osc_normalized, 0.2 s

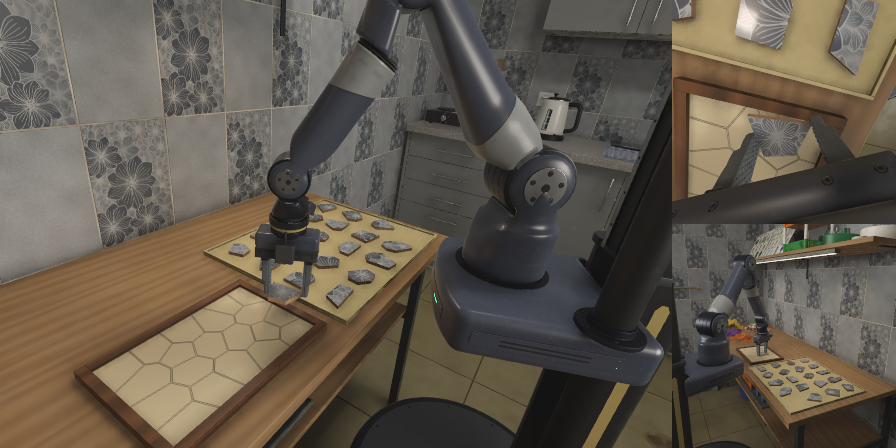R 449 80 67, 0 0 -100, -99 -15 0, 62. Base. Camera 277 659 479, 14 -90 -41, -98 -19 8

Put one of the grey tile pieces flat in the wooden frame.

[0.035, 0.072, -0.032, -0.008, 0.005, -0.139, -0.01, 0.000, 0.000, 0.000]
